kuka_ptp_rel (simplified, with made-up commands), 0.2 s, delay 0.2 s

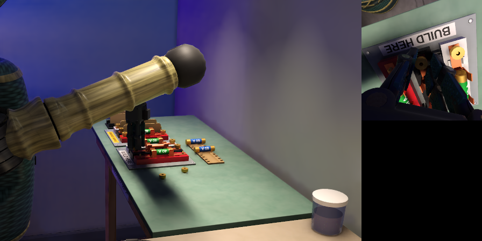R joints 110 3 74 97 -72 -74 -50, 607 251 60, 1 0 -100, 65 76 0, 25. Torso joints 563. Base. Camera -19 -1398 621, 42 87 -26, 90 -43 3

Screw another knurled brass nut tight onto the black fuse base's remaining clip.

PTP_REL {A1 -1.28, A2 0.34, A3 1.27, A4 0.12, A5 -1.24, A6 -1.21, A7 -22.22}
